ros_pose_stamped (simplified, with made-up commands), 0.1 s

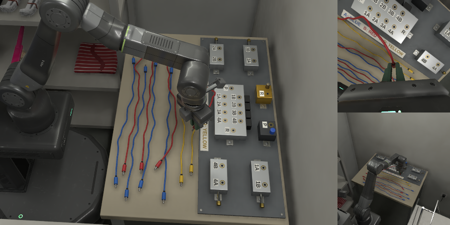R 633 -124 913, 8 7 -99, 64 -77 0, 10. Base. Camera 584 -811 1948, -3 57 -82, 100 5 0
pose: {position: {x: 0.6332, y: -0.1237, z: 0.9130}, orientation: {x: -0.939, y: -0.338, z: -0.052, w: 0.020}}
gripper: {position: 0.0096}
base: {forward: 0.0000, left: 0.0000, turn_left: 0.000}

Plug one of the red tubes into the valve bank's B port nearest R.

pose: {position: {x: 0.6455, y: -0.1118, z: 0.9155}, orientation: {x: -0.951, y: -0.287, z: -0.114, w: 0.034}}
gripper: {position: 0.0000}
base: {forward: 0.0000, left: -0.0001, turn_left: 0.000}
